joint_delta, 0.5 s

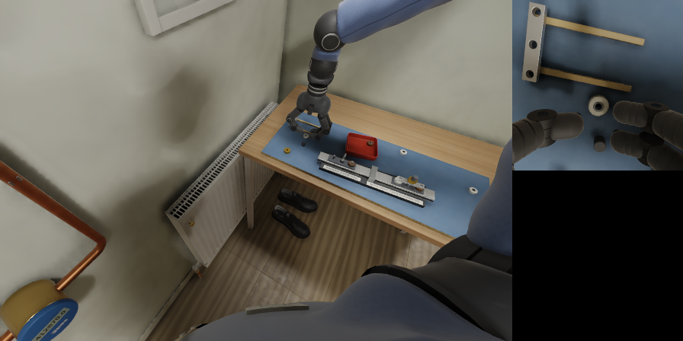R joints -50 137 30 115 -51 13 -81, 697 -366 39, 0 0 -100, -61 -79 -1, 25, tips 0 -24 158, 15 23 160, -15 23 160. Torso joints 537. Base. Camera 141 -14 607, 60 -17 -78, -26 -96 1

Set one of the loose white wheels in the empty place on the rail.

R480504497496513485501500t500499500i500500500m500500500 B500500500
